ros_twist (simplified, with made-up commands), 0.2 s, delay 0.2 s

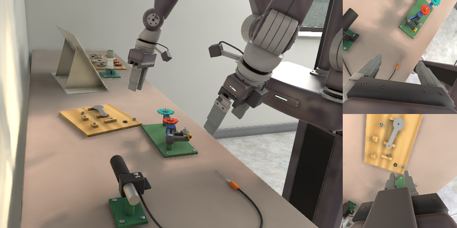R 443 -292 130, 20 -5 -98, -71 -70 -11, 26. L 350 132 171, 8 -42 -90, -90 -43 12, 94. Base. Camera 718 709 419, -36 -87 -34, -93 35 7

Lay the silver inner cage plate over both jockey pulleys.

right_twist: {linear: {x: 0.157, y: -0.119, z: -0.052}, angular: {x: 0.21, y: 0.30, z: -1.14}}
right_gripper: {position: 0.026}
left_twist: {linear: {x: 0.000, y: 0.000, z: 0.000}, angular: {x: 0.00, y: 0.00, z: 0.00}}
left_gripper: {position: 0.094}
cmd_vel: {linear: {x: 0.000, y: 0.000}, angular: {z: 0.00}}
